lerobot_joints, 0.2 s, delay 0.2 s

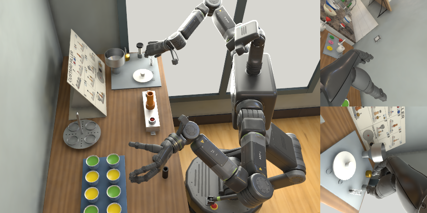R joints 133 53 -125 123 52 -73 50, 514 -287 142, 22 -53 -82, 96 27 8, 18, tips 15 23 124, 15 70 125, 6 43 74, -10 40 66, -21 39 59. L joints 4 91 29 119 18 -81 159, 475 559 399, 98 19 2, 18 -98 3, 96, tips 15 12 123, 21 -106 124, 4 -106 125, -13 -107 122, -28 -104 102. Torso joints 227. Base. Camera 342 1149 1302, 6 -68 -73, -99 -10 1
{"right_j1.pos": 133.3, "right_j2.pos": 53.0, "right_j3.pos": -124.7, "right_j4.pos": 122.6, "right_j5.pos": 52.2, "right_j6.pos": -73.4, "right_j7.pos": 49.7, "right_grip.pos": 19, "right_thumb_x.pos": 15.1, "right_thumb_y.pos": 23.3, "right_thumb_z.pos": 124.3, "right_index_x.pos": 15.3, "right_index_y.pos": 69.9, "right_index_z.pos": 125.0, "right_middle_x.pos": 6.3, "right_middle_y.pos": 43.4, "right_middle_z.pos": 74.1, "right_ring_x.pos": -9.8, "right_ring_y.pos": 39.9, "right_ring_z.pos": 66.1, "right_little_x.pos": -21.4, "right_little_y.pos": 39.0, "right_little_z.pos": 59.3, "left_j1.pos": 3.6, "left_j2.pos": 90.6, "left_j3.pos": 28.7, "left_j4.pos": 119.2, "left_j5.pos": 18.0, "left_j6.pos": -80.6, "left_j7.pos": 159.1, "left_grip.pos": 100, "left_thumb_x.pos": 15.1, "left_thumb_y.pos": 12.0, "left_thumb_z.pos": 123.1, "left_index_x.pos": 21.1, "left_index_y.pos": -105.7, "left_index_z.pos": 124.2, "left_middle_x.pos": 4.0, "left_middle_y.pos": -106.2, "left_middle_z.pos": 125.3, "left_ring_x.pos": -12.5, "left_ring_y.pos": -106.9, "left_ring_z.pos": 121.5, "left_little_x.pos": -28.1, "left_little_y.pos": -104.4, "left_little_z.pos": 102.2, "t1.pos": 226.7, "forward.pos": 0.0, "left.pos": 0.0, "turn_left.pos": 0.0}

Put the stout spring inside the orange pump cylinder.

{"right_j1.pos": 126.5, "right_j2.pos": 67.2, "right_j3.pos": -122.0, "right_j4.pos": 122.4, "right_j5.pos": 43.2, "right_j6.pos": -64.9, "right_j7.pos": 27.1, "right_grip.pos": 20, "right_thumb_x.pos": 15.3, "right_thumb_y.pos": 23.0, "right_thumb_z.pos": 124.5, "right_index_x.pos": 15.0, "right_index_y.pos": 71.0, "right_index_z.pos": 125.1, "right_middle_x.pos": 6.6, "right_middle_y.pos": 43.5, "right_middle_z.pos": 74.5, "right_ring_x.pos": -10.7, "right_ring_y.pos": 40.0, "right_ring_z.pos": 66.2, "right_little_x.pos": -20.9, "right_little_y.pos": 38.9, "right_little_z.pos": 58.7, "left_j1.pos": 3.4, "left_j2.pos": 90.6, "left_j3.pos": 28.6, "left_j4.pos": 119.2, "left_j5.pos": 17.9, "left_j6.pos": -80.6, "left_j7.pos": 159.3, "left_grip.pos": 100, "left_thumb_x.pos": 15.0, "left_thumb_y.pos": 11.9, "left_thumb_z.pos": 123.1, "left_index_x.pos": 21.1, "left_index_y.pos": -105.6, "left_index_z.pos": 124.2, "left_middle_x.pos": 4.0, "left_middle_y.pos": -106.2, "left_middle_z.pos": 125.3, "left_ring_x.pos": -12.6, "left_ring_y.pos": -106.9, "left_ring_z.pos": 121.5, "left_little_x.pos": -28.2, "left_little_y.pos": -104.3, "left_little_z.pos": 102.2, "t1.pos": 227.8, "forward.pos": -0.1, "left.pos": 0.0, "turn_left.pos": 0.0}
